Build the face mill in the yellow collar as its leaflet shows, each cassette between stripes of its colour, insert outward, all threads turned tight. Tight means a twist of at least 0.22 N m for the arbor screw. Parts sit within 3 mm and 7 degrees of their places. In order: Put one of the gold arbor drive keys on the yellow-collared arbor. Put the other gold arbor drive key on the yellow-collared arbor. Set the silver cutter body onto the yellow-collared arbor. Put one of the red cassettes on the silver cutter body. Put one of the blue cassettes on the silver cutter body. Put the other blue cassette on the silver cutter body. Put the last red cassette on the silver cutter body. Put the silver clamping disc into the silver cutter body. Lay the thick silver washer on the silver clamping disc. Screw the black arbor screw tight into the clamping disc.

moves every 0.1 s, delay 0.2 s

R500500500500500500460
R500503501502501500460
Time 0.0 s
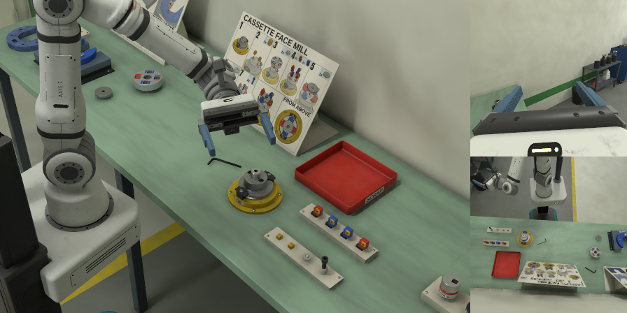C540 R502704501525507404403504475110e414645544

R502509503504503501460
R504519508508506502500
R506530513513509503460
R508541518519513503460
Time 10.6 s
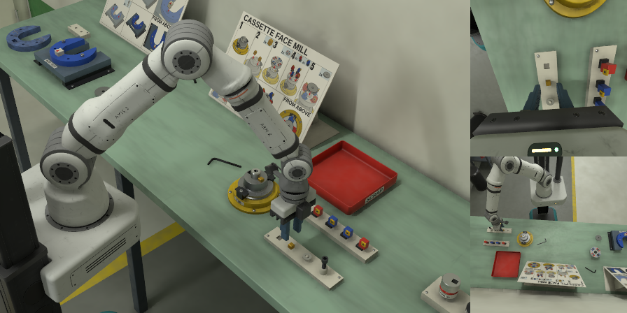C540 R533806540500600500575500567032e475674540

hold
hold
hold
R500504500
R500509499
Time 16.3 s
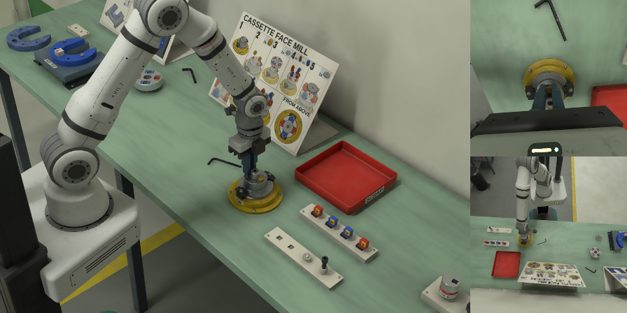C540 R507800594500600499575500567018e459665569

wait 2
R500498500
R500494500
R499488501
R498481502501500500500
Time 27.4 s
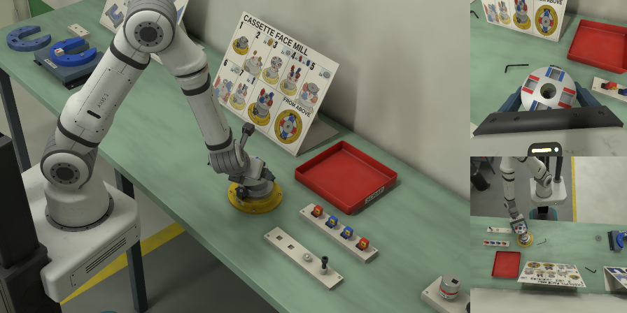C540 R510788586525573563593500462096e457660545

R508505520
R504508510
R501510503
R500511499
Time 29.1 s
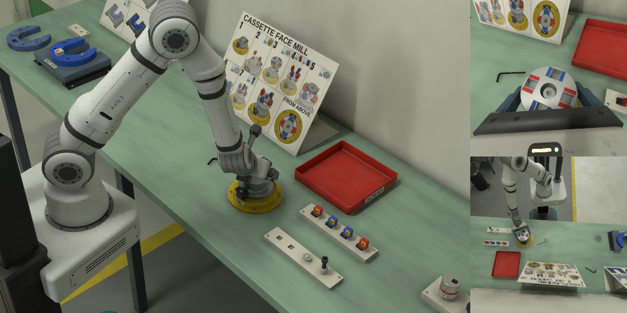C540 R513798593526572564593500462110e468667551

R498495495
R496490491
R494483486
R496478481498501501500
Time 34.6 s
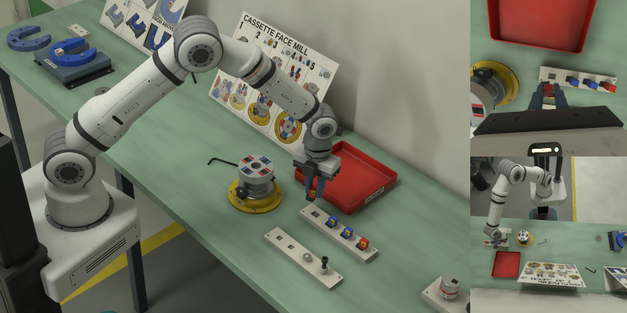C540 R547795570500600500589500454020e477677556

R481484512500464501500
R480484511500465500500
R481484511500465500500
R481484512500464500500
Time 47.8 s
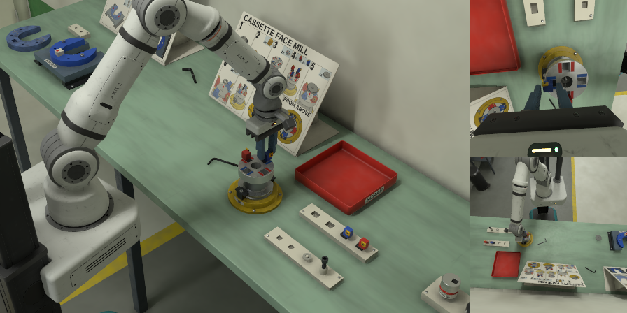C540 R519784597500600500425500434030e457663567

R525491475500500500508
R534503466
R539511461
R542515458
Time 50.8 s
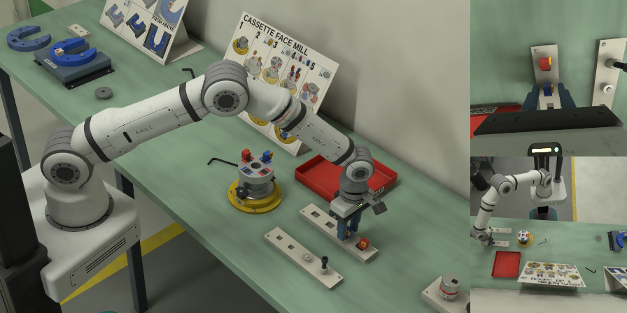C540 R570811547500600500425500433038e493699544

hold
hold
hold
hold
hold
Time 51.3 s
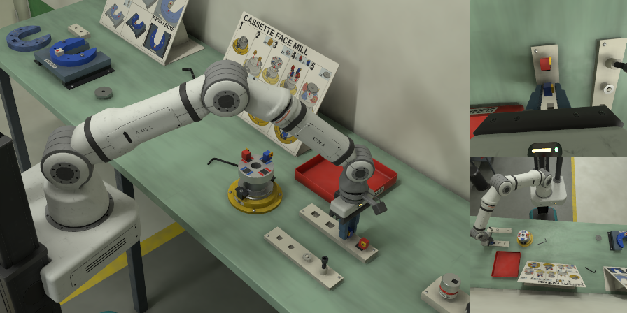C540 R570811547500600500425500433018e493699544

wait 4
R500496500
R500492500
R499485500
R497480501500501500500
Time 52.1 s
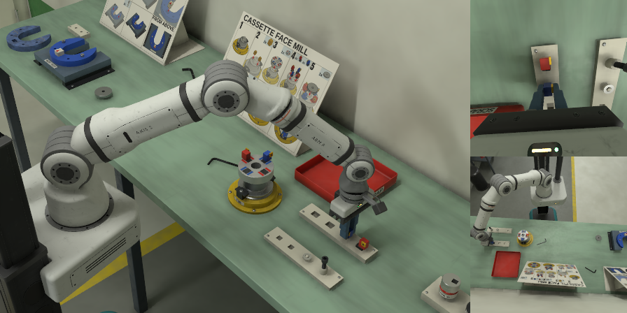C540 R570810547500600500425500433018e493698544

R492474504500506500500
R484473509500511500500
R472474515500519501500
R463477521500525501500
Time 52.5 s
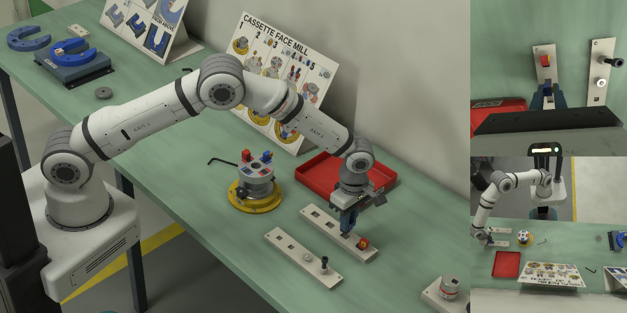C540 R568802548500600500422500437018e489690545

R456478525501530500500
R452479527501532500500
R450479527501534500500
R450479528500534501500
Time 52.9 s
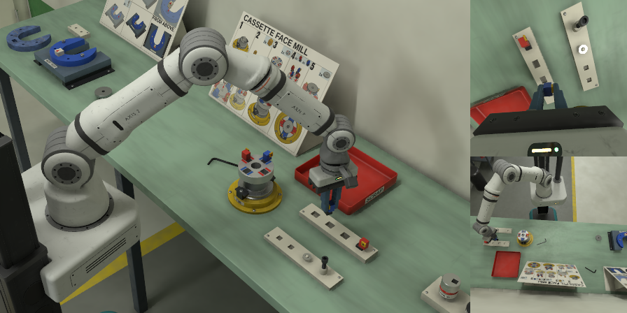C540 R550791558500600500403500475018e477676549

R450480528501534501500
R451480528501534500500
R450482528501534500500
R450484528501534501500
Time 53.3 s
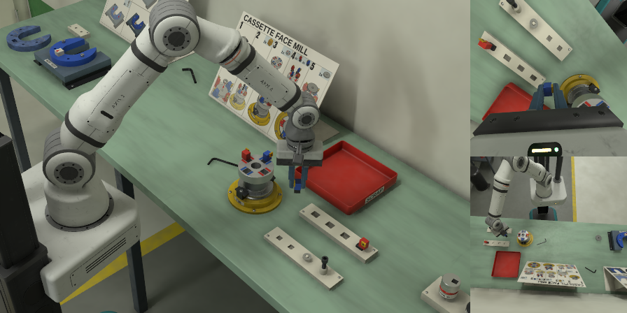C540 R532784568500600500401500517018e461663554

R452489527501533501500
R456494525501530501500
R465500520500524501500
R475505515500518501500
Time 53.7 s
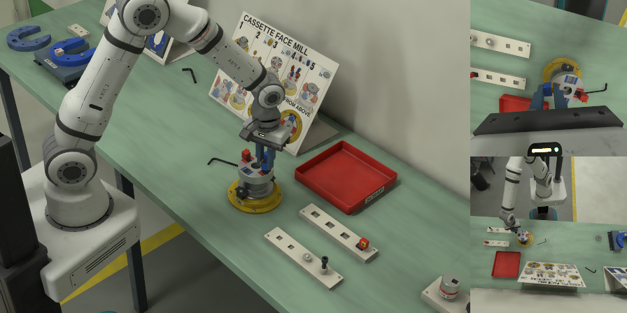C540 R512779578500600500420500560018e447655557

R487507508500510501500
R495507503501504500500
hold
hold
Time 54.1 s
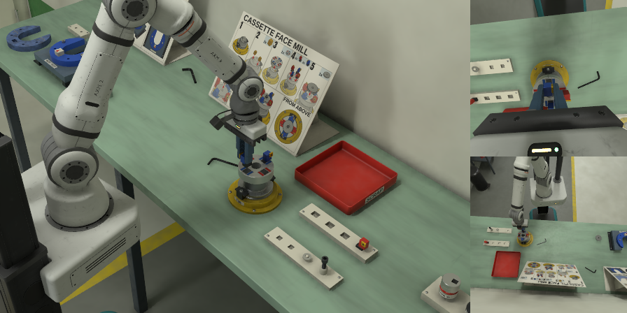C540 R503781583499600499435500576018e445654558

hold
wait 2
R500502500
R500506500
R500510500
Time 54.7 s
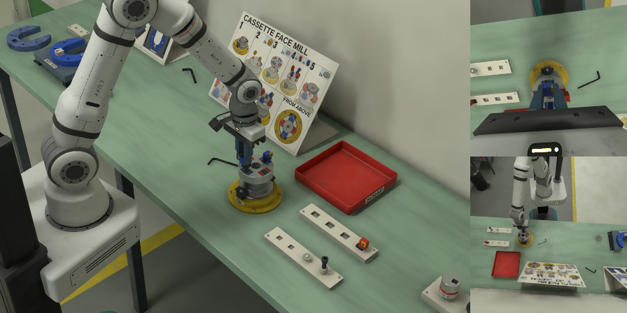C540 R503782583500600500435500576018e445655559

R500512500500499500500
R500513500
R500513500
R499512500
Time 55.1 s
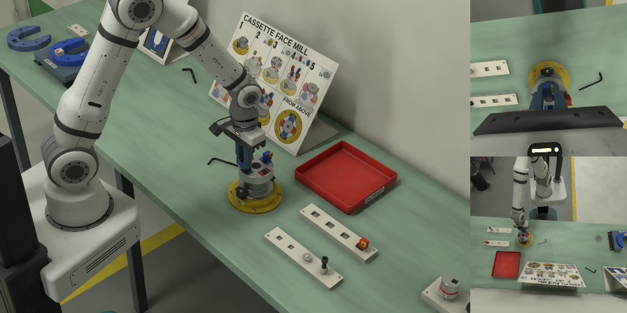C540 R504787583500600500434500575018e448656560

R499508500
hold
hold
R499502500500500500512
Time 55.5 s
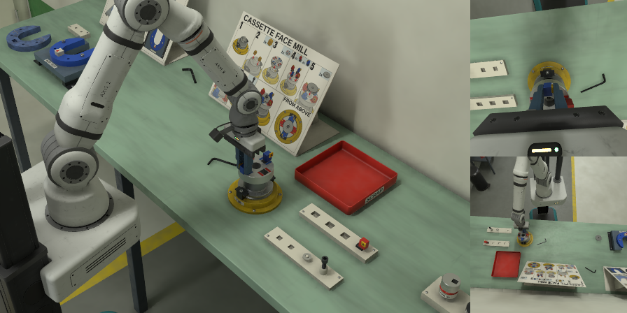C540 R504789583500600500434500575018e450657561

hold
hold
hold
hold
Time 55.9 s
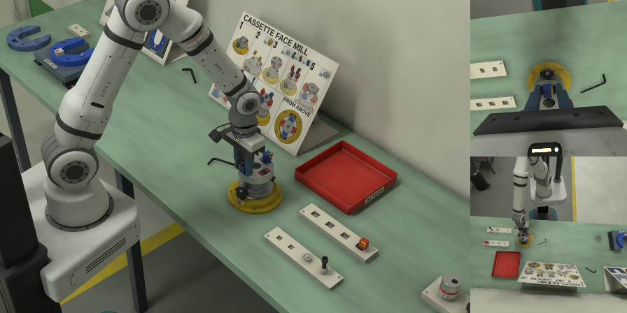C540 R503790583500600500434500575030e450658561

R500496500
R500491500
R501484499
R504479497
R511478493
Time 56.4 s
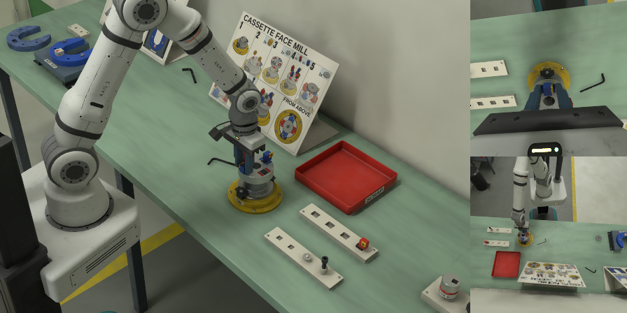C540 R504785583500600500434500575030e448656560

R519481488499500501508
R531489481
R539499476500500500500
R545507473
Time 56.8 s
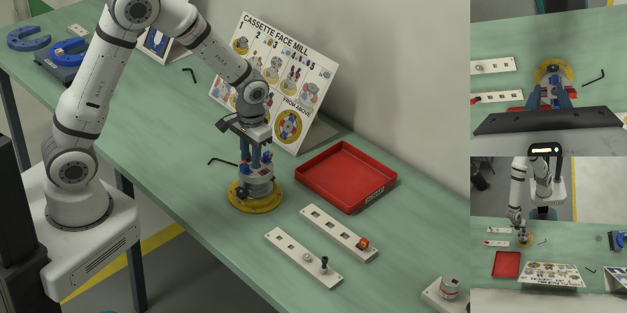C540 R511779579499600500434500575038e448656557

R547511471
R548513471
R549514470
R548514471
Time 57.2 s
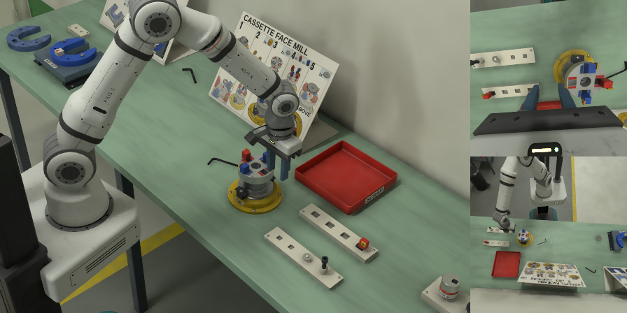C540 R532784566499600501434499575038e461663553

R548514471
R548514471
R548514470499500499500
R548514471
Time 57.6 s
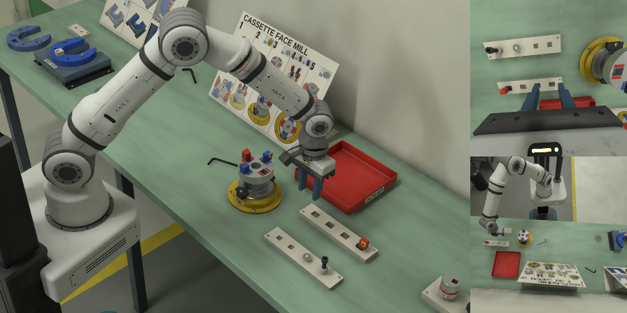C540 R549789556499600501434499575038e475674548

R547514472
R545515473
R541516475500499500500
R531516481
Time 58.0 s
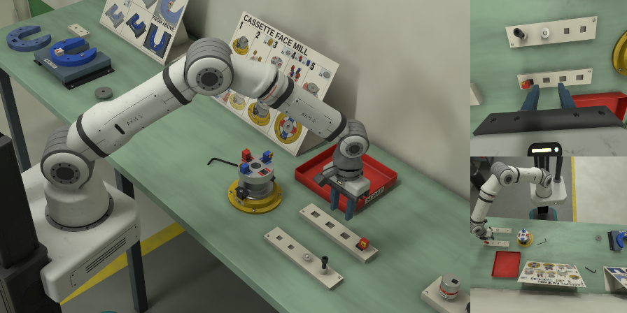C540 R569795545500600500434500575038e488690543

R522515486
R512512493
R505508497
R501504500
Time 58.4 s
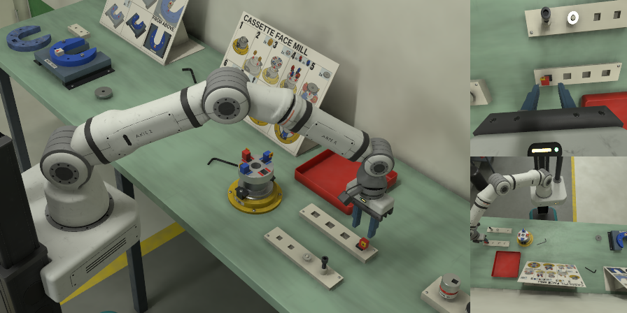C540 R579801539499600500433499574038e495702539

hold
hold
hold
hold
R500504500
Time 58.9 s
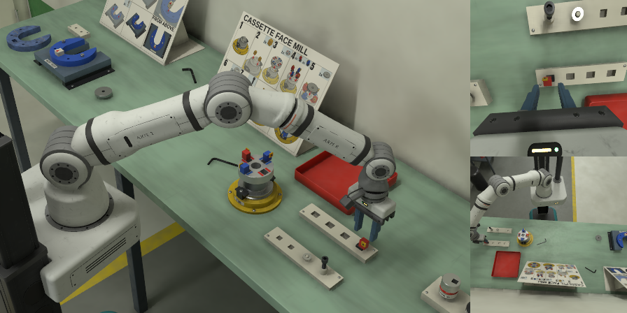C540 R579802539500600500433500574038e495703539

R501510500
R501516499500501500500
R500519499
R500516500
R500512500
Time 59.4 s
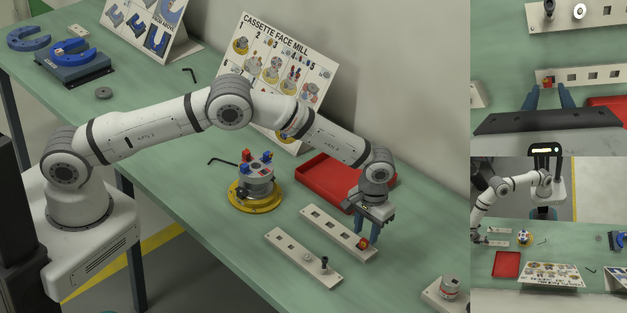C540 R579807539500600500434500575038e497706539

hold
hold
R500499500
R500500500500500500462
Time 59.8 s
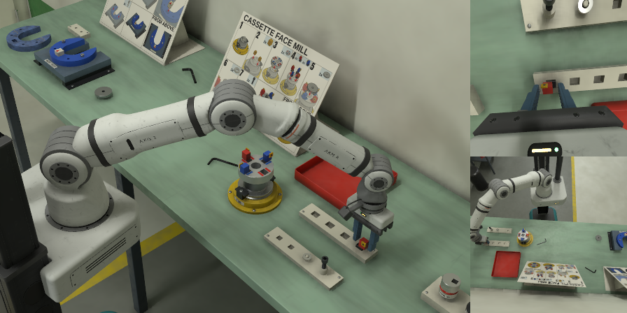C540 R579811539500600500434500575038e497708539

R500500500
hold
hold
hold
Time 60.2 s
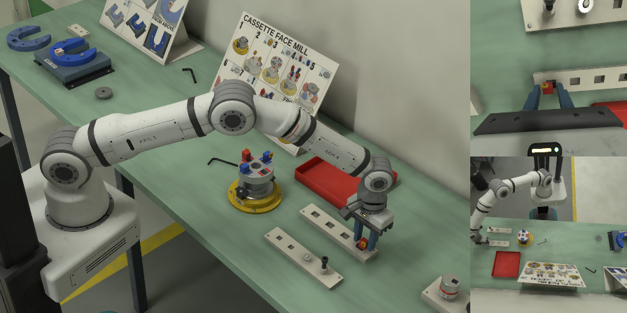C540 R579811539500600500434500575021e497708539

hold
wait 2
R499496501500500500500
R499492501
R499485501
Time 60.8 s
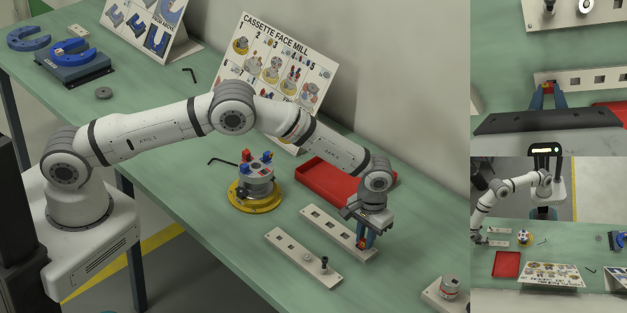C540 R579811538500600500434500575019e497707539

R497480502
R492476506
R486474510
R476475518
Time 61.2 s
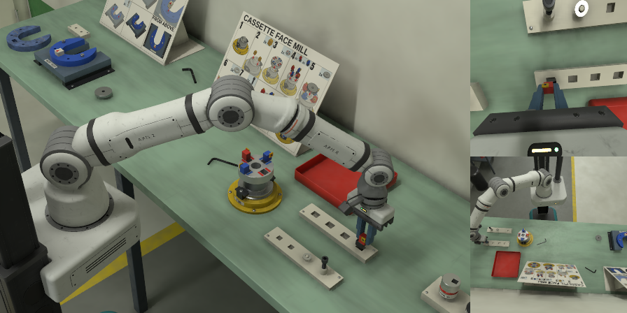C540 R579804539500600500434500575019e495702540

R467478525
R459480530
R456481533
R455481533
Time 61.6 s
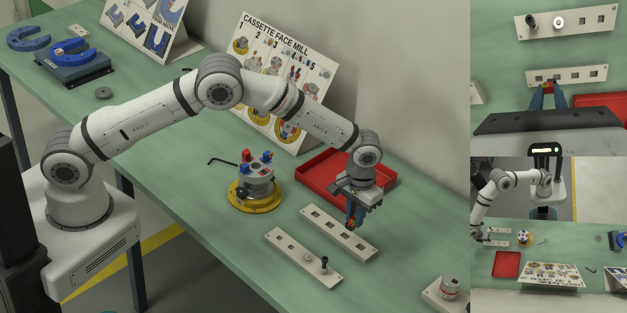C540 R568795547500600500434500575019e486687545

R454482534
R454482534
R454482534
R455482534
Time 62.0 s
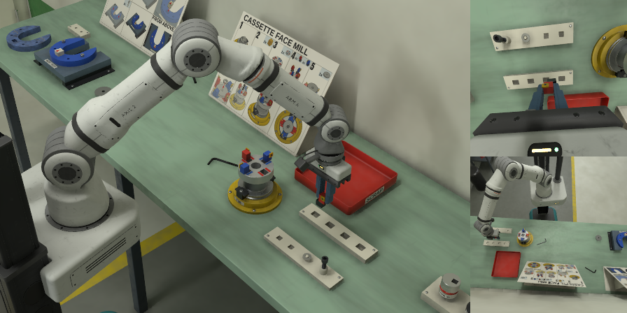C540 R549788560500600500434500575019e473672551

R455483533
R457486532
R461490529501501501500
R469496523
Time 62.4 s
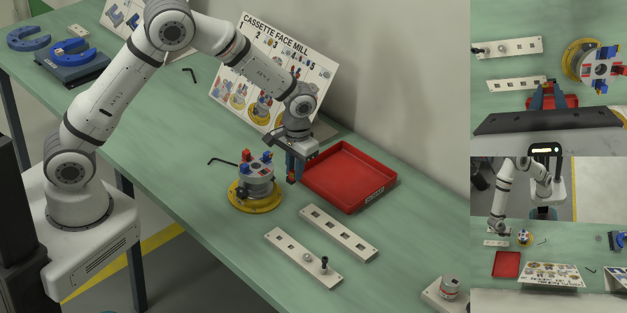C540 R531781574500600499434501575019e459662556

R479501516
R488504509500500500500
R495505504
R499504501
